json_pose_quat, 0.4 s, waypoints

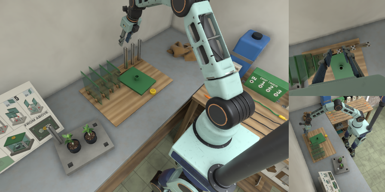R 720 -180 246, 36 0 -93, 0 -100 0, 42. Base. Camera 35 426 869, 39 -48 -78, -73 -69 6
{"arm": {"position": [0.720, -0.180, 0.246], "rotation": [0.002, -0.983, 0.001, -0.185], "gripper": 0.042}, "base": [0.000, 0.000, 0.000]}

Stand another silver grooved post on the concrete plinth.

{"arm": {"position": [0.719, -0.184, 0.183], "rotation": [0.004, -0.982, 0.001, -0.190]}}
